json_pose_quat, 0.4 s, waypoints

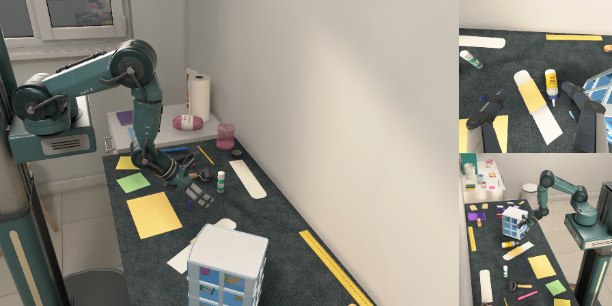R 419 -224 190, 69 -4 -72, 3 -100 9, 77, tips 0 -47 123, 10 44 123, -10 44 123. Camera 154 -1012 834, 34 78 -52, 93 -37 4
{"arm": {"position": [0.419, -0.224, 0.190], "rotation": [0.036, 0.928, 0.030, 0.369], "gripper": 0.077, "thumb": [0.000, -0.047, 0.123], "index": [0.010, 0.044, 0.123], "middle": [-0.010, 0.044, 0.123]}}

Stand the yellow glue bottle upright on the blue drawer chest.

{"arm": {"position": [0.433, -0.280, 0.094], "rotation": [0.099, 0.939, 0.052, 0.326], "gripper": 0.070, "thumb": [0.000, -0.042, 0.123], "index": [0.010, 0.041, 0.123], "middle": [-0.010, 0.041, 0.123]}}
